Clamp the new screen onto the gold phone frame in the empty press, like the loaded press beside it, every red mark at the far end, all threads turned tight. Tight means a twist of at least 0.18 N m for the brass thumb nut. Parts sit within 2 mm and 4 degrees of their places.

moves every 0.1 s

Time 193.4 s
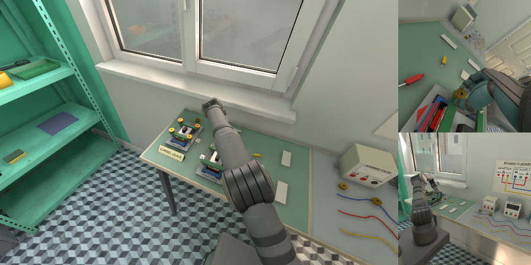C546 R530634350500600501579500438018t512524604i517556605m503553605e519577286 E526545

hold
hold
hold
R501499501500497500500t503508498i500494498m500498499
R501499501500492500500t500501500i500499500m500499500
R501499501500481500500t500499500i500501500m500501500
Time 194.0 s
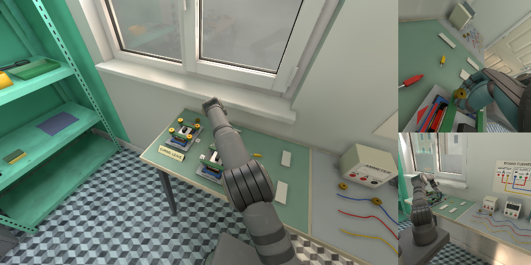C546 R530634350500600501579500438019t512523604i518556605m503554605e519577286 E526545

R501500501500468500500t500498500i500502500m500502500
R500500501500452499500t501498500i500502500m500502500
R500499500500439499500t501498500i500503500m500503500
R500499500500430499500t500497500i500502500m500503500
R500499499500427500500
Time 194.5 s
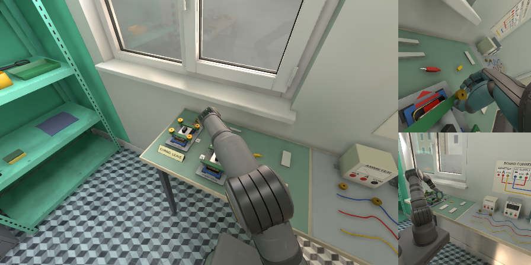C546 R530633350500600501600500500026t512520604i517560605m503558605e519564273 E526545

R499500499500426500500t500498500m500503500
R499500499500426500500
R499500499500427500500t501499500i500501500m501502500
R500500499500429500500
R501500499501437500500
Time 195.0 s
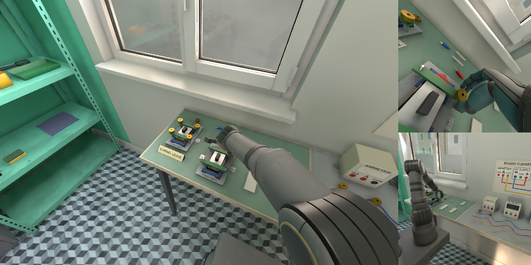C546 R529634350500600499549501587030t512518604i518561605m503561605e532552257 E526545

R502499500501447500500
R502499501501454500500e526497498
R502499501501458500500
R502499501501458501500
R501498501500457501500
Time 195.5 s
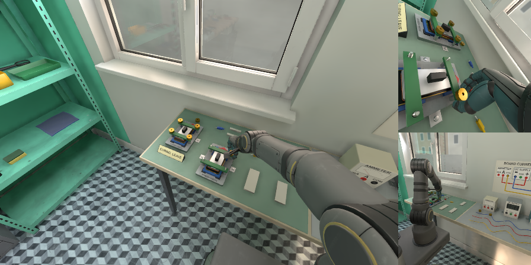C546 R530634349501600499482501598030t513518604i518561605m504561605e543550255 E526545

R501498502500456501500
R500498502500448501500
R500499501501438501500e534518533
R501499501501430502500
R502499500501426502500
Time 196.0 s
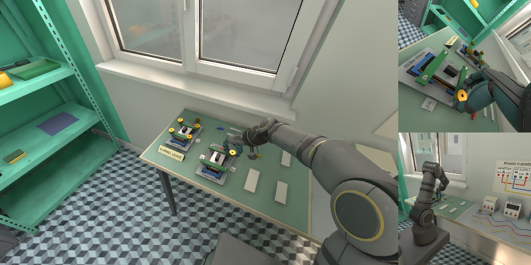C546 R529634350501600500419501558030t513518604i518561605m504561605e554555265 E526545

R503499500500426501500
R503500500500429500500
R503501500500448500500
R502501499499471500500
hold
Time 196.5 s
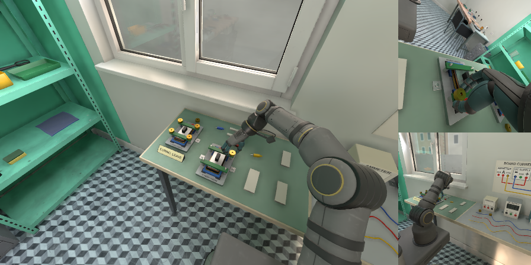C546 R530634350500600500403500476030t513518604i518561605m504561605e561570282 E526545

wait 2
R501500500500500500500
hold
Rt500504500i500495500m500495500
hold
Rt500504500m500495500
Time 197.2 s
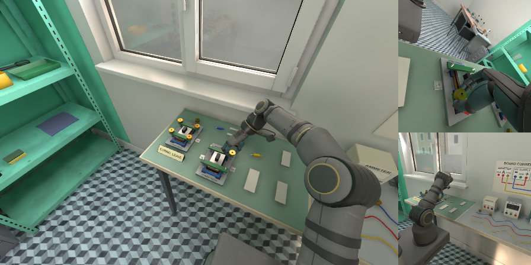C546 R530634350500600500404500474025t513520604i518558605m504558605e560571283 E526545

R501499499t500504500i500495500m500495500
Rt500499500i500499500m500495500
Rm500497500
Rt501509498i500494498m500497498
Rt502519495i500488496m500494497
Rt502519494i500488496
Rt502518494i499488496m500493497
R501499500500506500500t502518494i499487496
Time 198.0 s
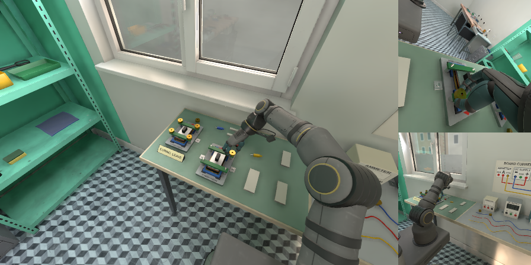C546 R530634350500600500403500474018t512523604i518555605m503554605e560571283 E526545

R500499500500519500500
R500499500500535500500
R500499499500550500500
R500499499500561500500
R500499499500567500500
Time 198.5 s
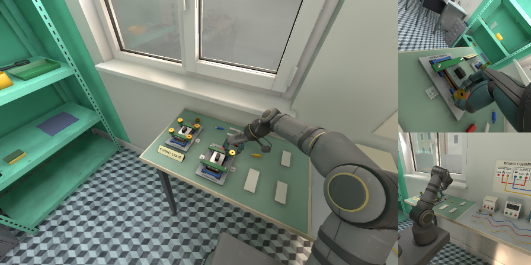C546 R529634350500600500405500532018t511522604i518554605m503553605e559561273 E526545

R500499499500568500500t504520494i499487496
R501499499501567500500t505523492i499486495m501493498
R501500499501563500500t506526490i499484494m501492497
R500500499501556500500
R500500500500549500500i498483494
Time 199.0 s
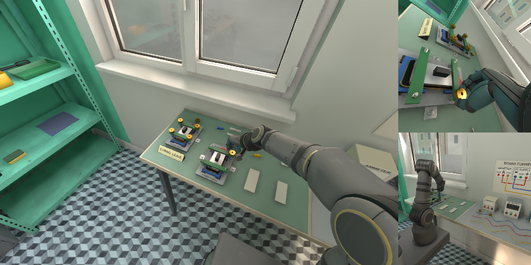C546 R530634350501600500467501594017t511524604i519555605m504553605e547551257 E526545

R499499500500544500500t505524491i498482493e472496489
R498499500500542500500
R498500500500543500500e471501496
R499500500501545500500
R499499500501551499500
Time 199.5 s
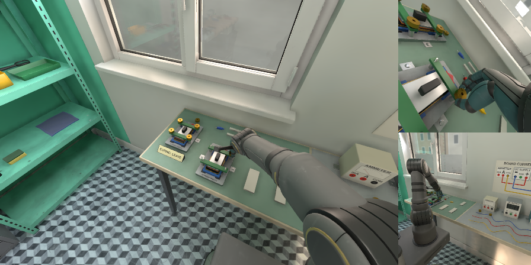C546 R530634350498600499528501596017t510524604i519554605m504553605e536550255 E526545

R499499501500558498500t507524491
R499499501500558498500
R499499501500554498500
R499499501500548498500
R500499501500545499500
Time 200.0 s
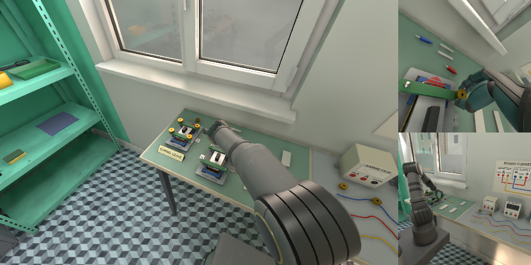C546 R530634350499600500587500550017t511524604i519553605m504554605e525555262 E526545

R500499500500544499500t507522492i498485495
R500499499500544500500t508525491i498484494m500490496e477525527
R500499499500544500500
R500500500500544500500
R500500500500544500500i498483493
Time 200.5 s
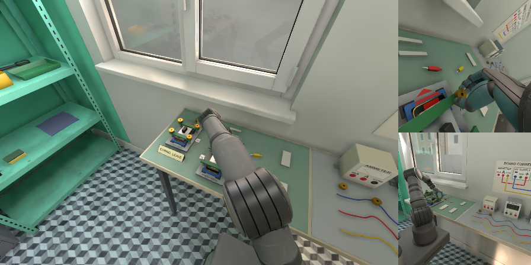C546 R530634350500600501599500489017t514524604i519554605m503554605e517565273 E526545

R500500500499542500500t505522492i498484494m500491497
R500499499499531500500t505524490i498483493m500490496
hold
hold
Rm501490496
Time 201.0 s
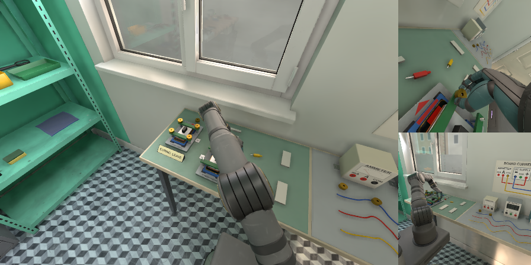C546 R530634350501600500590500456017t513524604i519554605m503554606e516574282 E526545

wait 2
R500500499500497500500t503514496i498490497m501494498
R500500499500492500500t500501500i500499500m500499500
R500499499500481501500t500499500i500501500m500501500
R500500499500469501500t500499500i500501500m499501500
R501500499500454500500t500498500i500502500m500502500
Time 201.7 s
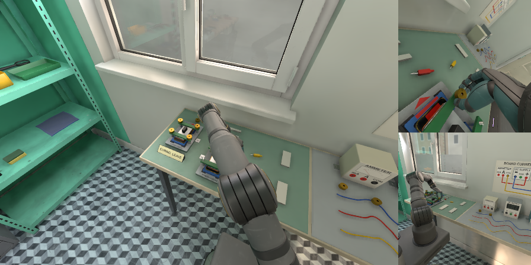C546 R530634350500600500596500472021t513523604i519557606m503556606e516570279 E526545

R501499500500442500500t500498500i500502500m500503500
R501499500500435500500t500495500i500505500m500506500
R500499499500433500500i499504499m500505499
R500500499500432500500t500497500i499502499m501503499
R500500499501436500500t500499500i499500500
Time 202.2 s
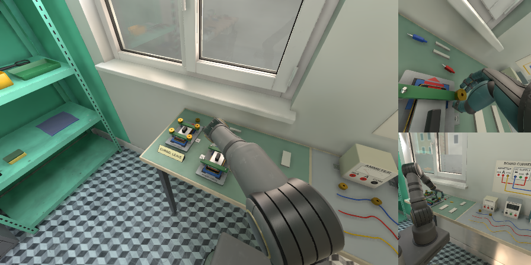C546 R530634350500600500583500556031t513518604i519561605m503561605e524556262 E526545

R500499499501454500500
R500499500501475500500m500499500
R500499500
hold
hold
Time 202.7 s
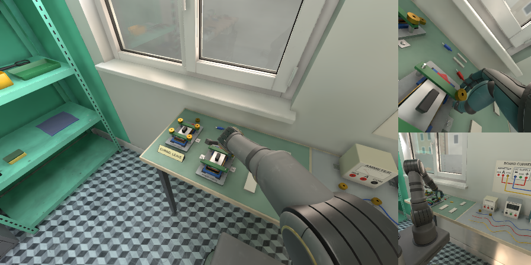C546 R530634350500600500554500584030t513517604i518561605m503561605e531552257 E526545

Rt500502500i500497500m500498500
Rt500505500i500494500m500495500
R502500501
Rt500504500i500494500m500495500
Rt500504500i500499499m500495500
Rt500499500m500495500
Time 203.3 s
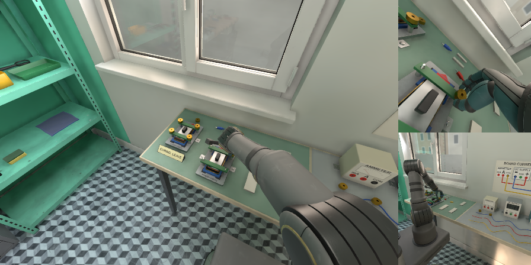C546 R530634350500600500554500584021t513521605i518556606m503555605e531552257 E526545

Rt500504499i499495499m500499500
Rt501516496i499487497m500496498
Rt502523493i499483495m500494497
Ri499485495
R501500500500502500500t503523492i499484494m500493497
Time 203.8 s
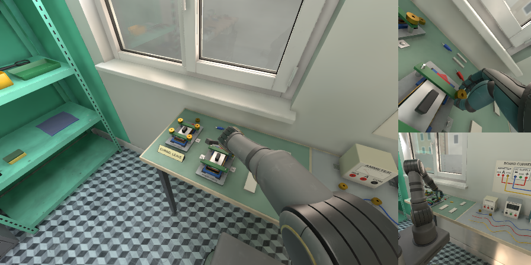C546 R530634350500600500554500584018t512523604i518554605m503554605e531552257 E526545

R501500500500514500500t503524491i499483494m501492497
R501500500500529500500t504527490i499481493m501491497
R501500500500540500500t505529488i498480492m501490496
R502500500500544500500t505527489i497482493
R502499499500545500500t505528488m500488495
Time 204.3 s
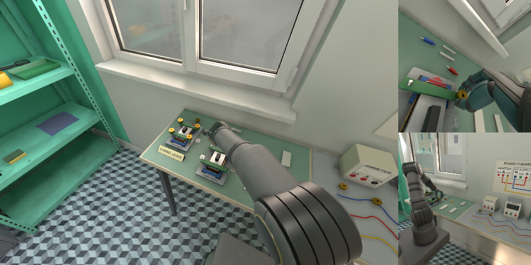C546 R530634350500600501584500554017t510523604i518552605m504555606e525555262 E526545

R502499498500546500500t506529487i499482492
R502500498499546500500t508529487i499481492
R502500498499544500500
R502500498499531500500
R501499497500518500500t512529488m501487494
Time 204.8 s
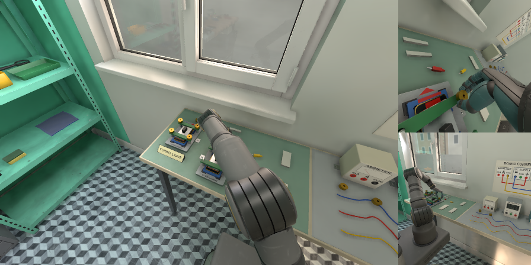C546 R530634350501600500600499500017t506524603i517552605m503555606e517564272 E526545

hold
Rt515530487
hold
hold
R500499496499506501500t508516496i500490497m500493498
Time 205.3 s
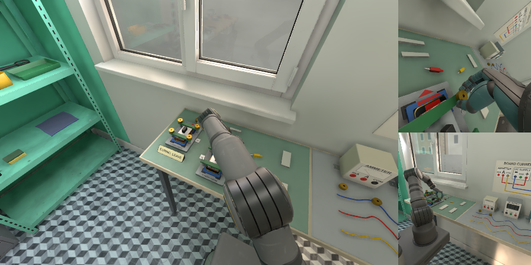C546 R530634350501600501600499497017t507523604i517552605m504555605e517565273 E526545

R500499496499513501500t499500500i500499500m500500501
R500499496499522501500t499499500i500501500m500501500
R500500497500528500500t500499500i499501500m500502500
R500500499500532500500t500498499i499500499m500502499
R500500500500532500500t500497499i499500499m500503499
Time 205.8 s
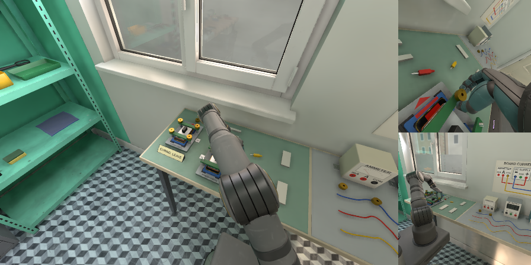C546 R530634350501600500593500464023t506521603i517557606m503557606e516571279 E526545

R501500499500523501500t503494500i500505499m500505499
Rt505496501i500505499m500503500
Rt505498501i501505499
R501499500500501500500t504500501i501502500
Ri501500501
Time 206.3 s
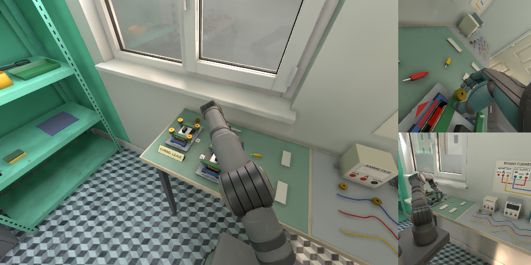C546 R530634350500600500587500450032t511517604i518562605m503561605e517575283 E526545

Rt502501500
hold
R503492499t501497500i500503500m500504500
R506478498500499500500
R520470493500497500500
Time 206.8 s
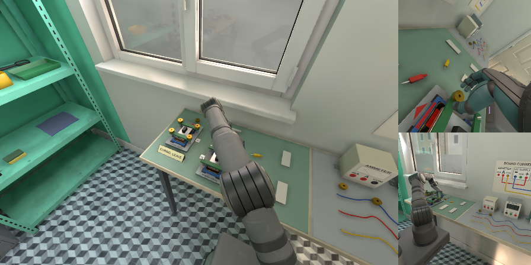C546 R531630349500600500587500451036t513515604i518564606m503564605e517574283 E526545

R540474486500493500500
R558485479500490500500
R568495475500489500500
R571500473500488500500
R571504473500488500500
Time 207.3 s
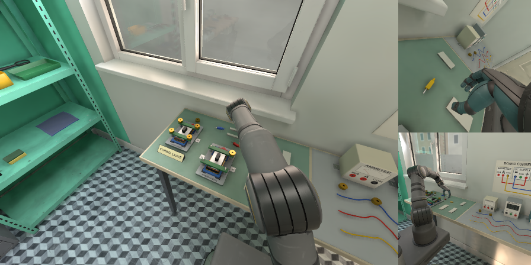C546 R555625341500600501593500463037t513515604i518565605m503565605e525561272 E526545

R572505473500488500500
R572506473500488500500
R572506474500488499500
R571506474500488499500
R571506474500488499500
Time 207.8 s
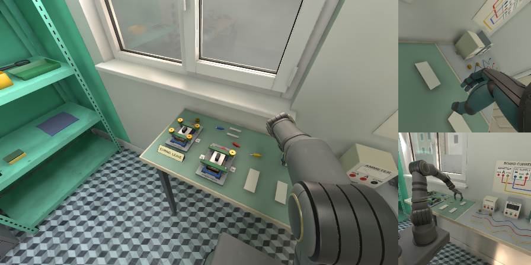C546 R584628329500600500598500480037t513515604i518565605m503565605e535553262 E526545

R571506473500488500500
R572507473500487500500
R572507473500487500500
R572506474500488499500
R571506474500488499500
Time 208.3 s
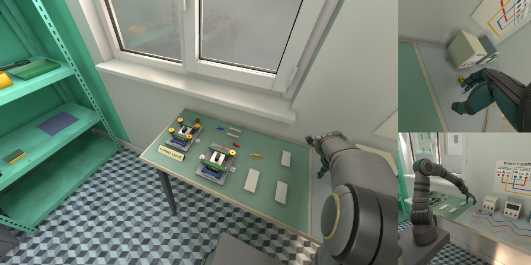C546 R613631318500600500600500498037t513515604i518565605m503565605e543551259 E526545

R571506474500488499500
R572506474500488499500
R572506474500488499500
R571506474500488499500
R563505476501489500500
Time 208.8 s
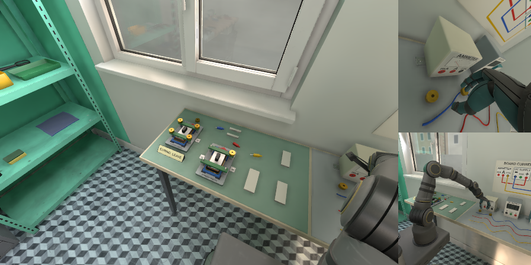C546 R642633307500600500599500515037t513515604i518565605m503565605e554554262 E526545

R551504481501491500500
R535503487501494500500
R519501493
hold
hold
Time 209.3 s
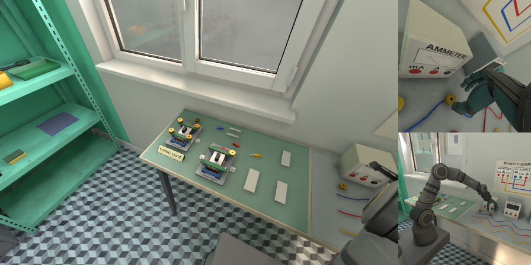C546 R653634302500600501598500522037t513515604i518565605m503565605e564556262 E526545

hold
hold
hold
R500500501
R499501501
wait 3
R500512500
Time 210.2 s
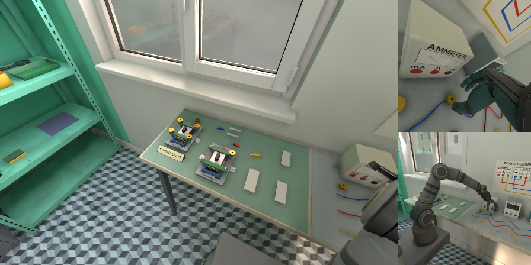C546 R653635303500600501598500521037t513515604i518565605m503565605e563556262 E526545

R499523500499499500500
R499529500
R500526500
R500517500
hold
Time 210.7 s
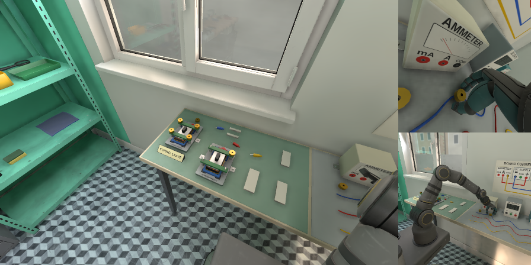C546 R652644303500600500597500522037t513515604i518565605m503565605e566559265 E526545

R500503500
hold
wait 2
Rt500505500i500495500m500495500
hold
Rt500505500i500494500m500495500
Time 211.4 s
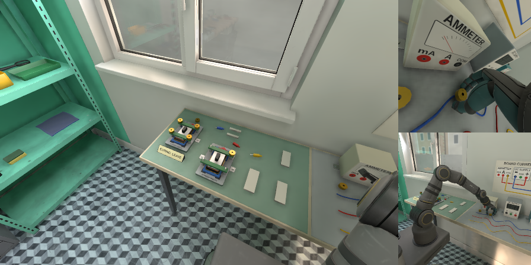C546 R652645303500600500597500522031t513518604i518561606m503561605e566559265 E526545

Rt500504500i500494500m500495500
Rt500504500i500494500m500495500
Rt500504500i500494500m500495500
Rt500504500i500494500m500495500
Rt500499500i500499500m500494500
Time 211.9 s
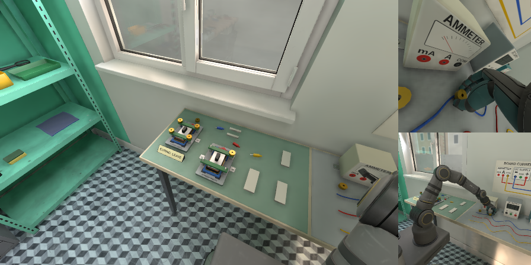C546 R652645303500600500597500522021t513521605i518555606m503555606e566559265 E526545

Rt500505499i500496499m500499499
Rt501510498i499494498m500499499
Rt501511497
Rm500498499
R500494500t500510498i500493498m500496499
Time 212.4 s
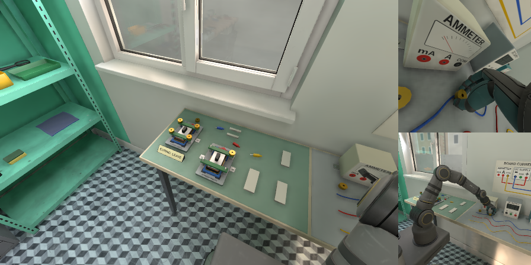C546 R652645303500600500597500522019t513522604i517554606m503555605e566559265 E526545

R500484500
R494475502501491500500t500510498i500492498
R482471504501476500500
R471474507500461500500t501511497
R463480509500451500500t501512497m501496498
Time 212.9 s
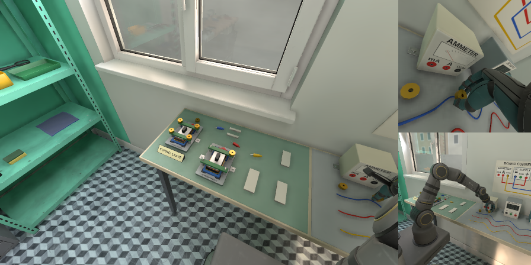C546 R648637304499600500591500542019t513522605i518553606m503554606e564554256 E526545

R458487511500446499500t501513496i499491497
R456491512500443499500m501495498
R454493513501442499500
R453494513501442500500t501513497
R451495513501443501500
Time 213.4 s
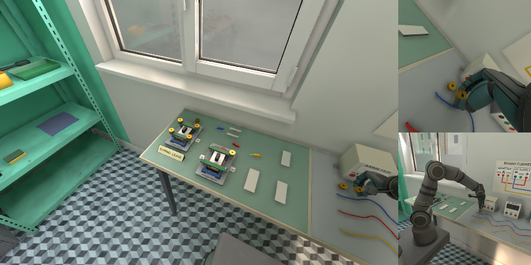C546 R630633309501600499535501594019t513522604i518553606m504554605e564552245 E526545

R449495513501443501500
R447495514500443501500
R445495514500443501500
R443495515500443501500
R440494515500443501500
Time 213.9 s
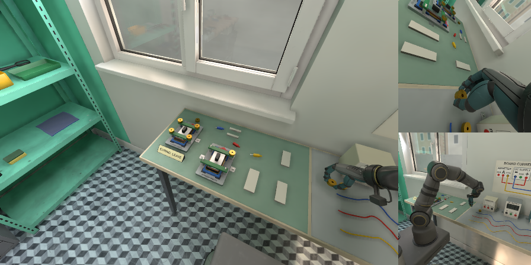C546 R608631314501600500457501590019t513522605i518553606m504554605e567553246 E526545

R437494515500442501500
R434494516500443501500
R432494517500444501500
R430494517500447500500
R429494517500450500500
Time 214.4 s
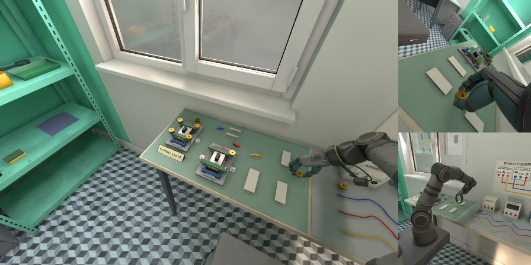C546 R581628322500600501405500531019t513522605i518553606m504554605e569556253 E526545

R428493517499453500500
R429493517499457501500
R429493517500460501500
R429494517500464501500
R428494517500468500500
